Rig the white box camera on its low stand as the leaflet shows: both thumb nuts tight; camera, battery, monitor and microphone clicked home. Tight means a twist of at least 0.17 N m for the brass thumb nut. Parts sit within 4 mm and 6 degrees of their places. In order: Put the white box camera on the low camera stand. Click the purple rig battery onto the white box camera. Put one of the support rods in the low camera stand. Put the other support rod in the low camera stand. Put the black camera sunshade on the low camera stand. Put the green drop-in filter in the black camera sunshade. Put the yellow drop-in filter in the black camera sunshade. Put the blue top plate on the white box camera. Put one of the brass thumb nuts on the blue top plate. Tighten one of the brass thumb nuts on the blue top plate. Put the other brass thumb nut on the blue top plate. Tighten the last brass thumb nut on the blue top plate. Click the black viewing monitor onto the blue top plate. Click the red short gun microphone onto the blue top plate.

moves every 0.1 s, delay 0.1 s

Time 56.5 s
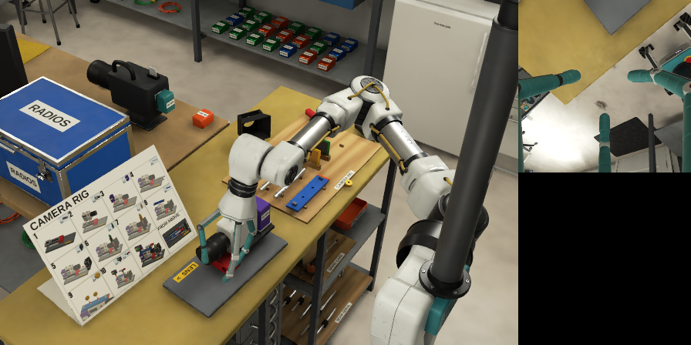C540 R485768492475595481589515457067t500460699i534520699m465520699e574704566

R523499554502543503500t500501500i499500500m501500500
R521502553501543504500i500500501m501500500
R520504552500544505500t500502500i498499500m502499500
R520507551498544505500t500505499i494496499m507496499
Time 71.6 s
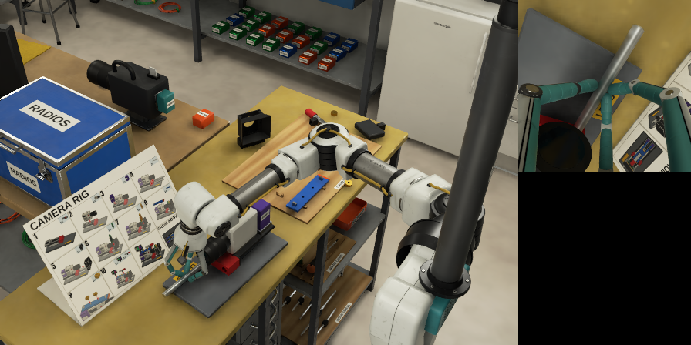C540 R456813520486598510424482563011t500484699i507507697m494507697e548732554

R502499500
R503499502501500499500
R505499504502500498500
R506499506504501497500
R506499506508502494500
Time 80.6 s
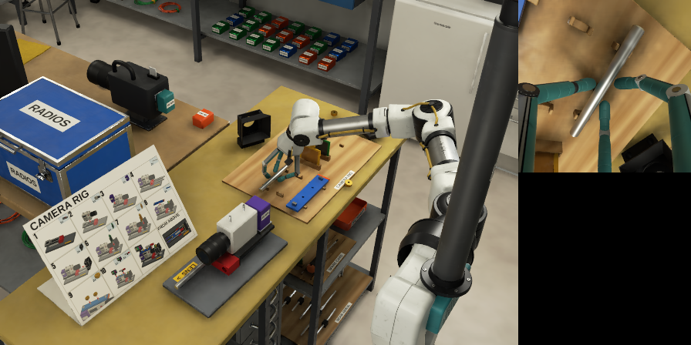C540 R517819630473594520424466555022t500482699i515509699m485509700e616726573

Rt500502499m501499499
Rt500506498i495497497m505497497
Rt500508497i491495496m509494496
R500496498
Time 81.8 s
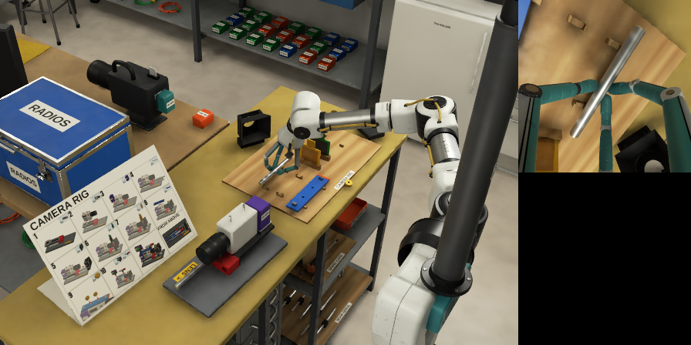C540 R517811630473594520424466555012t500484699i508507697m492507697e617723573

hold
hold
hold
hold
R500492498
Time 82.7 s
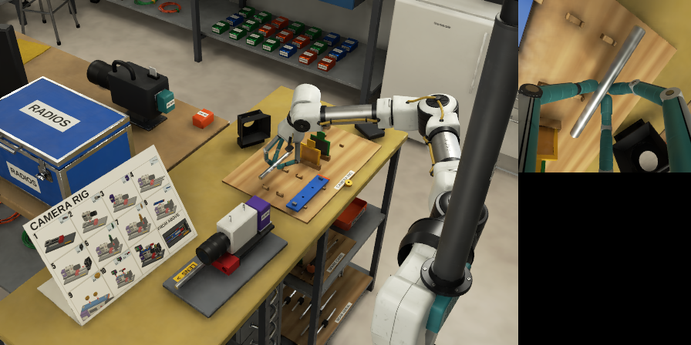C540 R517803630473594521424466555012t500484699i508508697m492508698e618721573

R491453476505502503500
R485461460509502505500
R480468448512503506500
R475475438513503507500
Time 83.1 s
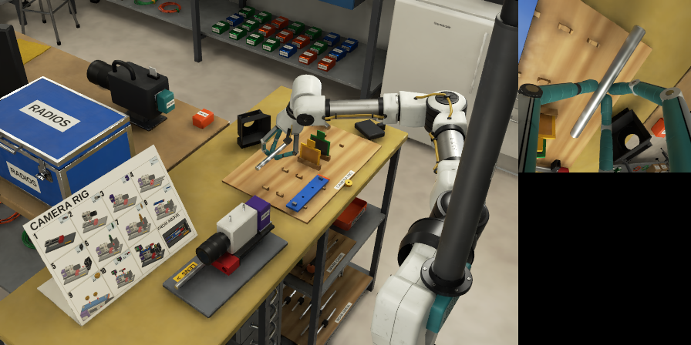C540 R513790621469591528427458554012t500484699i508508697m492508698e623719572

R473478434512502507500e503498500
R472480432509501507500e496496501
R472480432506500507500e491495502
R473480433503500507500e486497502
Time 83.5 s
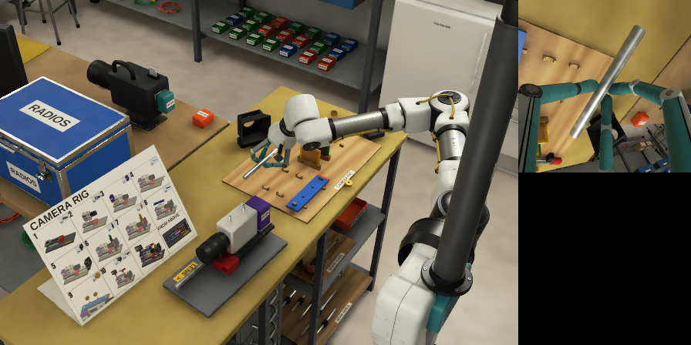C540 R504784602463584539432447550012t500484699i508508697m492508698e622719572

R473481433501499506500e481496502
R472480434499498505500e477495503
R472480434497498504500e474492503
R472479434495497504500e471490501
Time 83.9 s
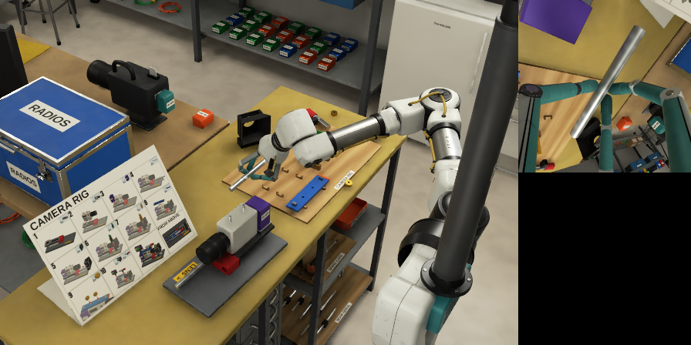C540 R495778581458582539434443549012t500484699i508508697m492508698e614717573

R472479434494497504500
R472479434494496503500
R472480435494496503500
R472479435494496503500e464487497
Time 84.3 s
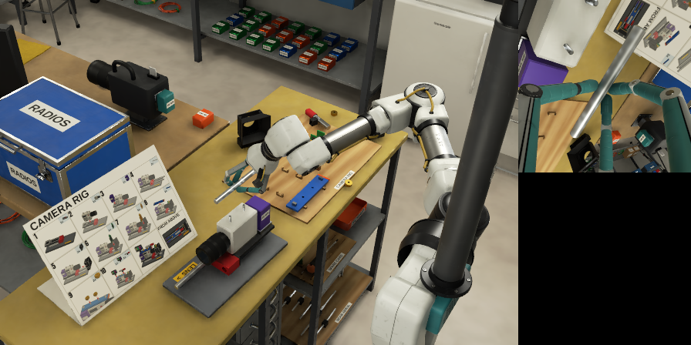C540 R485772561453582532435443550012t500484699i508508697m492508698e603713573

R472480435494496503500
R472479434495497503500
R472480434496497502500
R472480434497498502500e450485487
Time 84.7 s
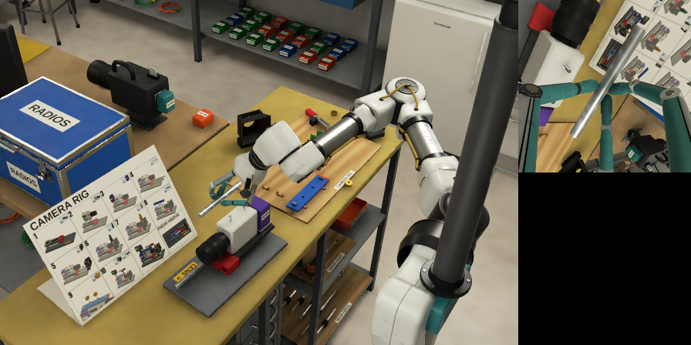C540 R476766540450583526435444551012t500484699i508508697m492508698e589709571

R472480434e448482484
R472480434501500502500e443479478
R472480433503502502500e437479471
R471480432506504502500e432476463
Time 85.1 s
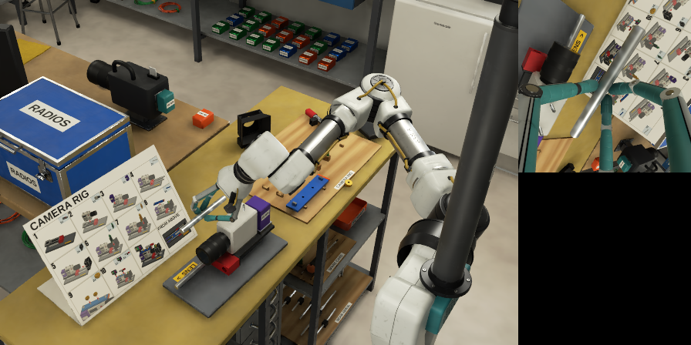C540 R467760520449582526435443551012t500484699i508508697m492508698e570703564

R472482432509505501500e428474453
R474491437510505501500
R478503446509505501500
R485523461507504501500
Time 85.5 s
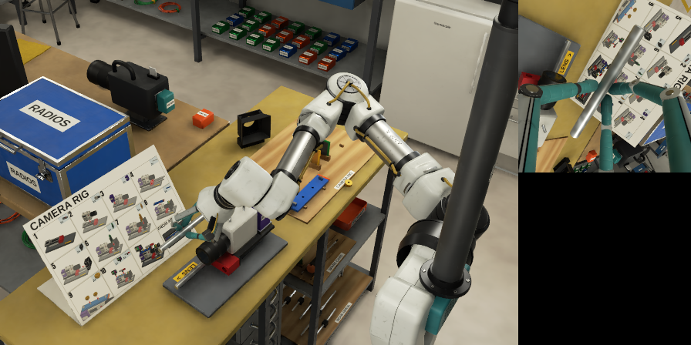C540 R459756501450578536439438549012t500484699i508508697m492508698e548696549

R491540475
R496556487e479530490
R499565494e486535497
R500571497500500501500e489538499
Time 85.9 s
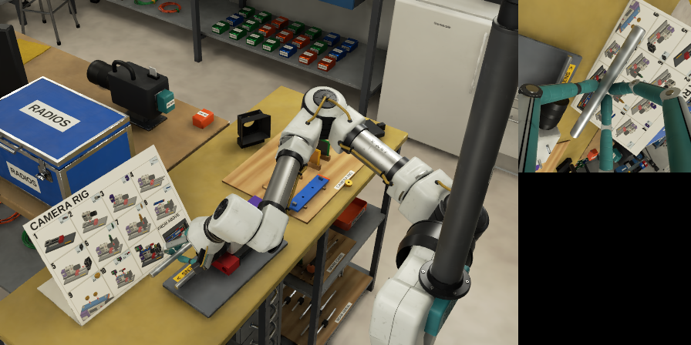C540 R456771496450577540440436548012t500484699i508508697m492508698e540703544

R501572498
R501572498
R502570499e492544497
R504562502e497538500
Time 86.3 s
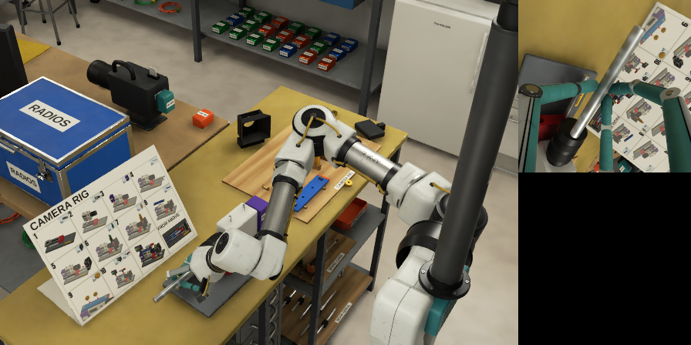C540 R456794496450577540441436548012t500484699i508508697m492508698e536716544

R507553506e501531502
R512539511
R515527517
R517518519
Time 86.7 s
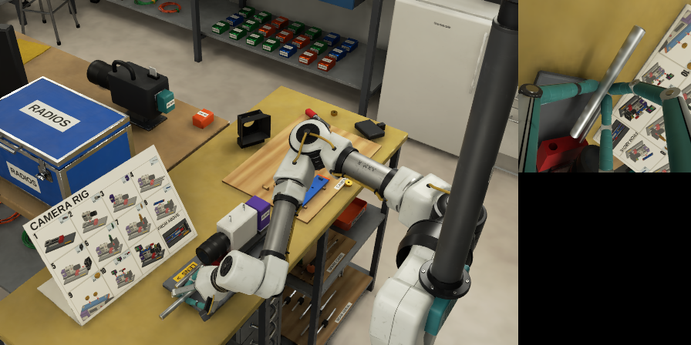C540 R459808499450576540441436548012t500484699i508508697m492508698e538724545

R517513518
R514509514
R510505510
R506502506
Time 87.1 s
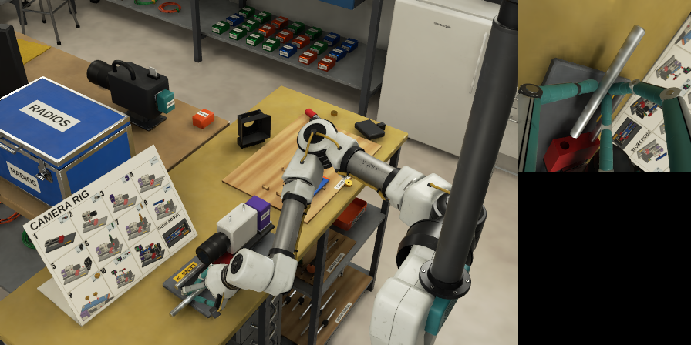C540 R464812504449577540441436548012t500484699i508508697m492508698e543727550

hold
hold
R500499499
hold
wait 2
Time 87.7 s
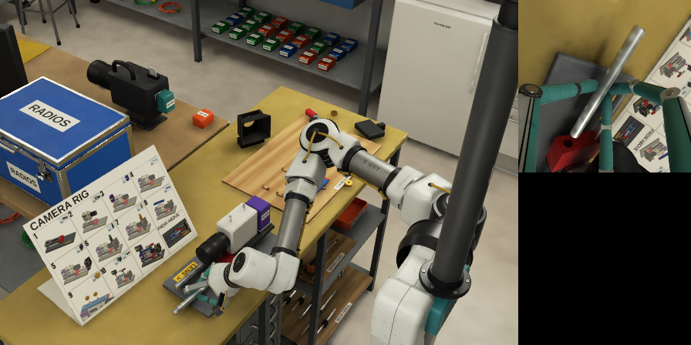C540 R464813505449577540441436548012t500484699i508508697m492508698e544727551

R501499500
R503499502501500500500
R505500505e505497504
R507500507
R508500508
R508500507500501499500
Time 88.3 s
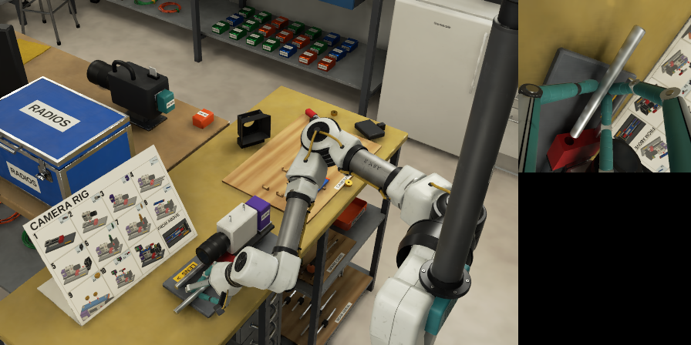C540 R466813507449576540441435548012t500484699i508508697m492508698e545726552

R507500506
R505499505
R504499504
R503499502
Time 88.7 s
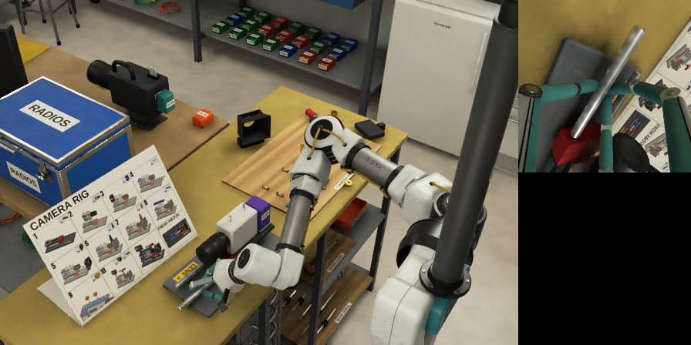C540 R468813509450577541440436548012t500484699i508508697m492508698e547726554

hold
hold
hold
hold
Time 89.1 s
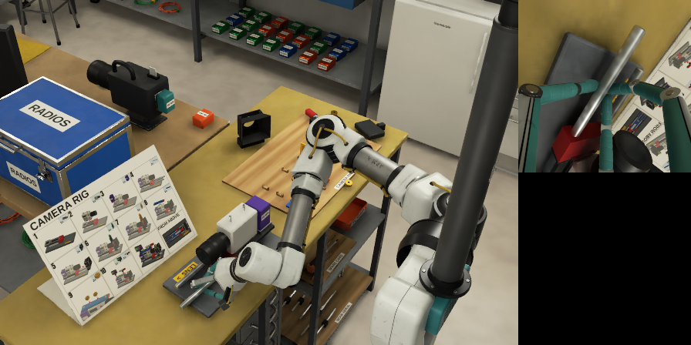C540 R468813510450577541440436548012t500484699i508508697m492508698e548726554

R501499500
R503499501501500500500
R505499504
R507499507502501499500
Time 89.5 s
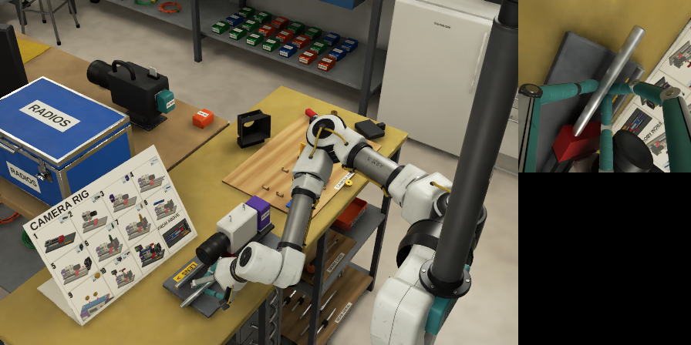C540 R469813511450577541440436548012t500484699i508508697m492508698e548726554

R508499509504503498500e500496500
R509499510505506496500
R509499509507507495500
R509499509507508494500
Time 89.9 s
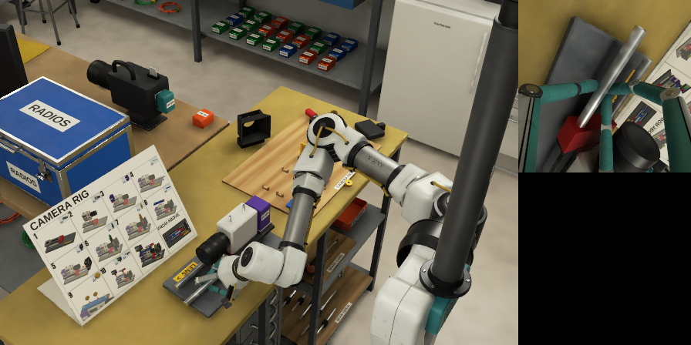C540 R472813514455576546440436548012t500484699i508507697m492508698e548725554

R509499507507507495500
R508499506505505496500
R506499504
R504499503
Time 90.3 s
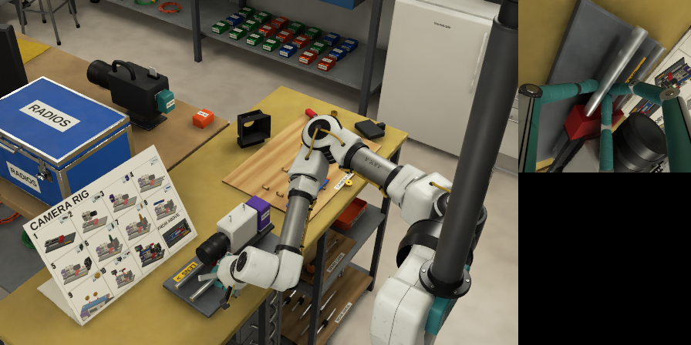C540 R474813517461575553440435548012t500485699i507507697m493508698e545725552

R503499501501501499500
hold
hold
R501499499t500507498m502494498
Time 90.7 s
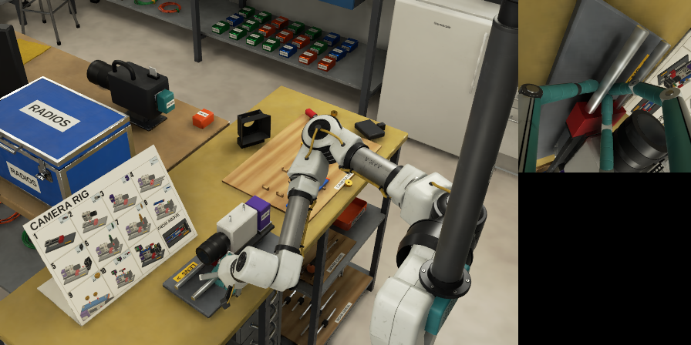C540 R475813518462575554440436548011t500485699i507508697m493508698e545725552

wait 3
R500499498t500505499i498496499m501495499
Rt500502500i499499500m500498500
Rt500499500i501500500m499500500
Ri501501500m499501500
Rt500498500i502501500m498501500
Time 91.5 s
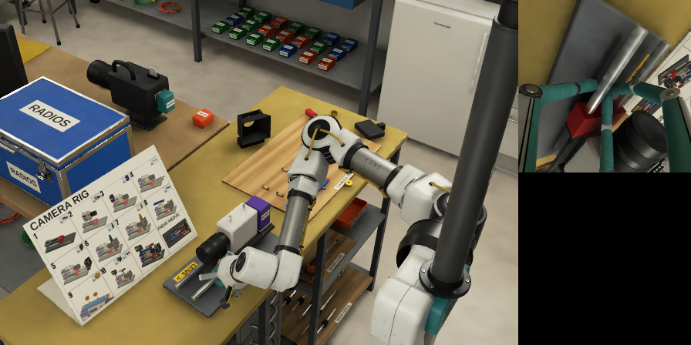C540 R475814518462575554440436548014t500483699i508508698m492509698e545725552

Rt500498500i503501500m497501500
Rt500495499i507503500m493503500
Rt500496500i508503501m492502501
Ri507502501m493501501
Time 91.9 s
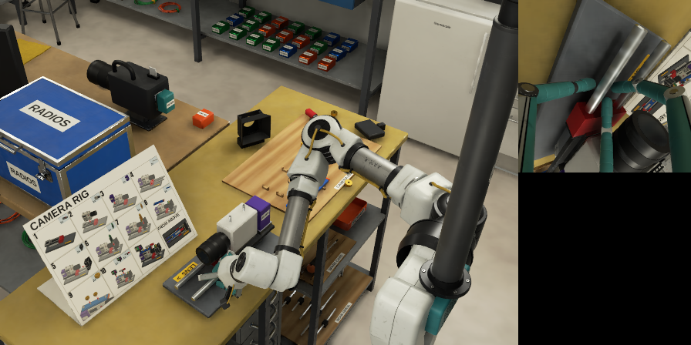C540 R475814518462575554440436548026t500478699i515511698m486511698e545725552

Ri504500501m495500501
R501498498i503500501
R502496497
R503493494
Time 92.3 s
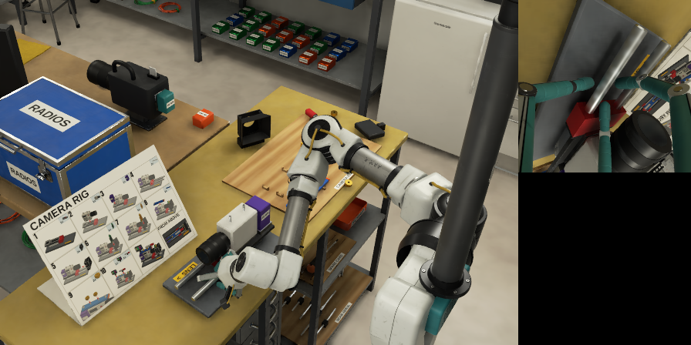C540 R475813518462575554440436548032t500477699i519511699m481511699e545725552

R506487491e498492498
R508482486
R511477483
R512474482t500499500i501500500m498501500
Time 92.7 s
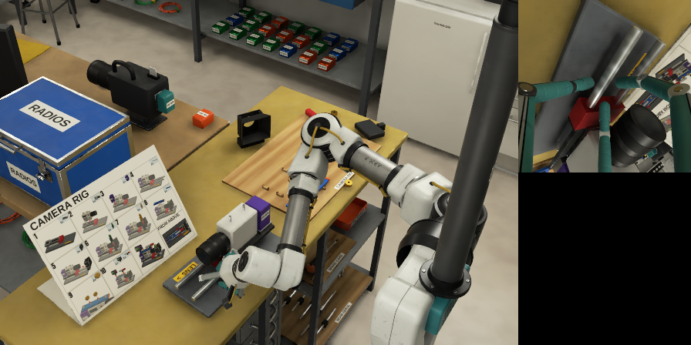C540 R477809515462575554440436548032t500477699i520511699m481511699e544722551

R513469487500498499500
R513463494499495498500t500497500i503502500m497502500e514475510
R513455508497491496500t500497500e534464523
R512447519495486494500t500497500i503502500m498501500
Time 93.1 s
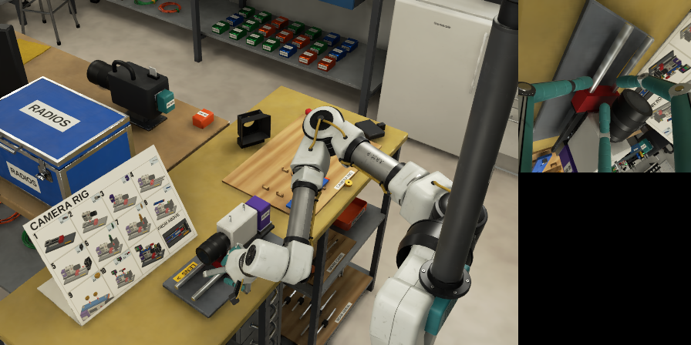C540 R481799512461576552437437546039t500474699i522513699m478513699e547716553

R512441530494483494500t500497500i503502500m497501500
R512437535494481494500t500497500m497502500
R512436538495480494500t500496500i503502500m496502500
R511436538496480495500e583471523
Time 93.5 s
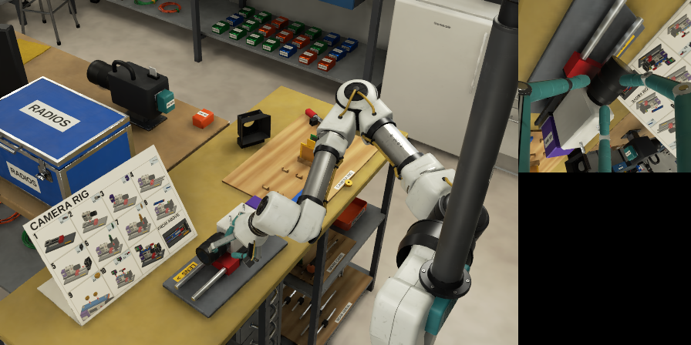C540 R484781522458582539425444536047t500470699i526515699m474515699e570703564

R511438539498480496500t500496500i504502500m496502500e579476516
R511443540501481497500e573481511
R513455544504482496500t500495500i505502500m496503500
R514469550507483495500t500497500i503501500m498501500
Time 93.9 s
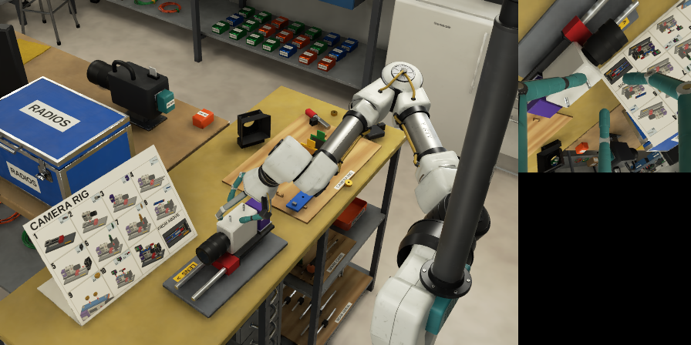C540 R488763535454584529417448520057t500465699i530517699m470517699e593697569

R515487557510484494500t500494500i505503500m495503500
R517501562513485493500t500497500i502502500m497502500
R518510566515486492500t500494500i505503500m494503500e541517504
R519514567516486490500t500498500i503502500m497501500
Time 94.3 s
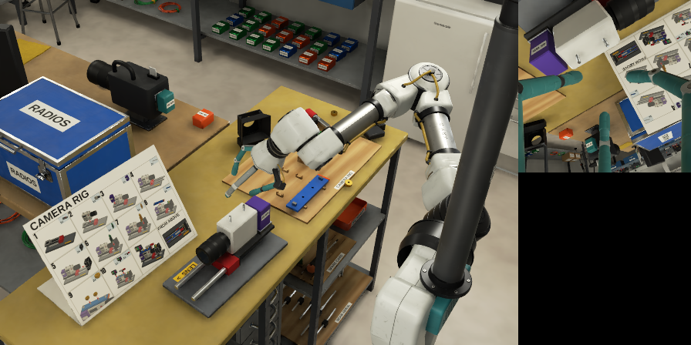C540 R493761554455584531412453499067t500460699i534520699m465520699e607700571

R518514567516486490500t500494500i506503500m495503500
R519515566516485489500t500497500i503501500m498502500
R519515567517484488500t500493500i506503500m494504500
R519515567517482487500t500498500i502502500m498501500e525513499
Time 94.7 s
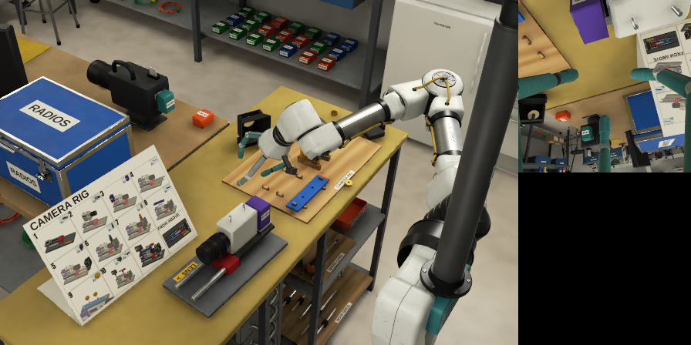C540 R498766576459583538409465478079t500453699i540523699m460523699e617705571

R519515567517481486500t500494500i506504500m494503500e523512499
R518514567516480485500t500498500i502502500m497501500e520510499
R519514568514479483500t500493500i506504500m493504500e513507499
R518514569510479480500t500498500i502501500m498501500e505500499
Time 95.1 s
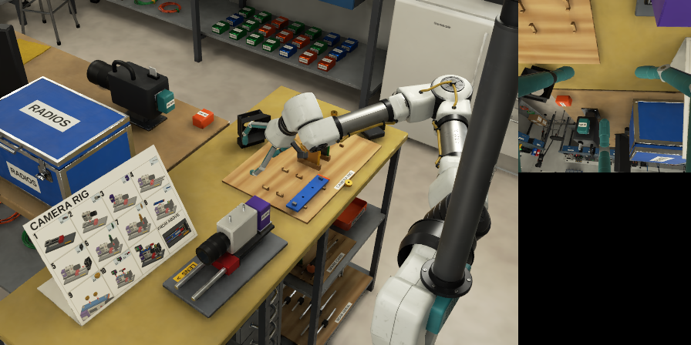C540 R504771598463582544412485454092t500448699i545526699m455526699e622708571

R518513570504479478500t500493500i506503500m494504500
R517511571499479476500t500497500i502501500m498501500
R516509572493480476500t500493500i506503500m494504500
R515508571489480477500
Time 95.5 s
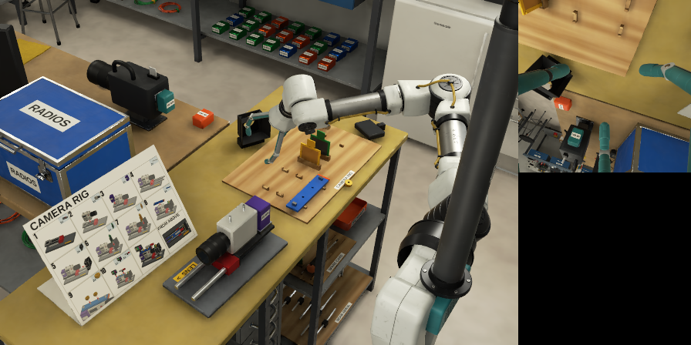C540 R510776620475589538424506435104t500441699i550529700m450529699e618706571

R514506566487482480500i504502500
R513506559486483483500
R511503547488486487500
R508502534491489490500
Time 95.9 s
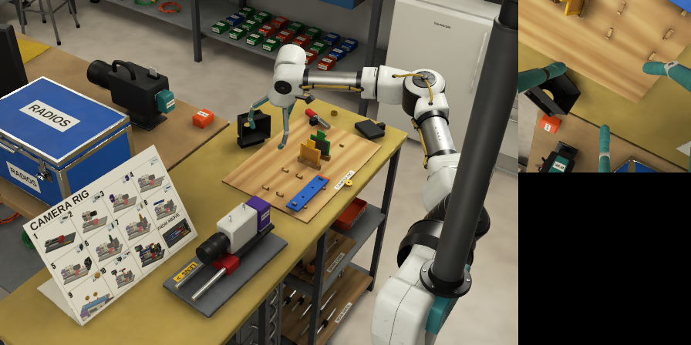C540 R515779640489597520439509421111t500438699i554531700m446531699e599704571

R505500520494493494500e458504495
hold
hold
hold
